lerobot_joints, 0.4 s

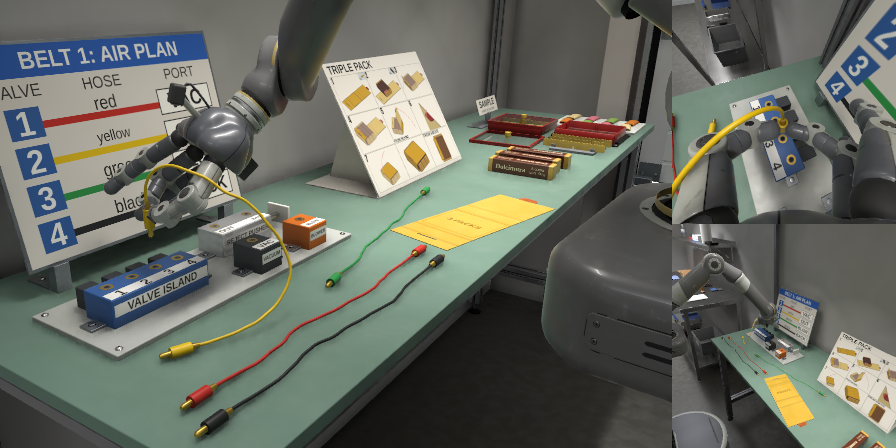R joints 4 46 -8 96 55 67 -59, 709 100 124, 27 71 -65, 94 -35 0, 5, tips 0 -17 159, 30 94 176, 0 12 161, -30 94 177. Torso joints 803. Camera 14 598 406, 57 -75 -34, -79 -61 1
{"j1.pos": 3.6, "j2.pos": 45.5, "j3.pos": -7.9, "j4.pos": 95.5, "j5.pos": 54.7, "j6.pos": 67.2, "j7.pos": -59.4, "grip.pos": 4, "thumb_x.pos": 0.0, "thumb_y.pos": -16.9, "thumb_z.pos": 159.2, "index_x.pos": 30.3, "index_y.pos": 94.3, "index_z.pos": 176.2, "middle_x.pos": 0.0, "middle_y.pos": 11.8, "middle_z.pos": 161.5, "ring_x.pos": -30.3, "ring_y.pos": 94.1, "ring_z.pos": 176.7, "t1.pos": 803.0}

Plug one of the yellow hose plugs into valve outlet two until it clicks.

{"j1.pos": 2.0, "j2.pos": 47.4, "j3.pos": -6.4, "j4.pos": 96.8, "j5.pos": 61.5, "j6.pos": 64.8, "j7.pos": -62.4, "grip.pos": 0, "thumb_x.pos": 0.0, "thumb_y.pos": 3.0, "thumb_z.pos": 145.6, "index_x.pos": 30.3, "index_y.pos": 92.8, "index_z.pos": 176.8, "middle_x.pos": 0.0, "middle_y.pos": -18.7, "middle_z.pos": 139.0, "ring_x.pos": -30.3, "ring_y.pos": 92.7, "ring_z.pos": 177.1, "t1.pos": 802.8}
